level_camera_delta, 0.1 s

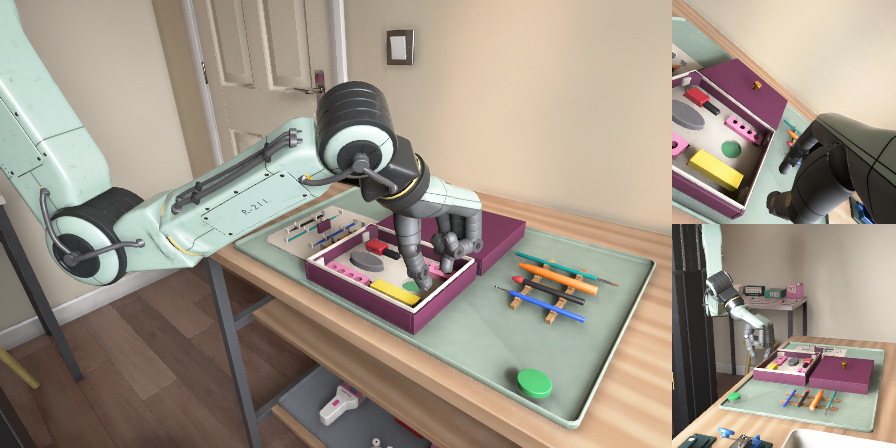R 115 316 476, 11 99 -1, 75 -7 66, 15, tips 20 32 149, 20 80 150, 8 53 89, -13 49 80. Camera 422, -3 45 89, 100 7 0

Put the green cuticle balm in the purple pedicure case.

R533500455493498488501t500500500i500500500m500500500r500500500
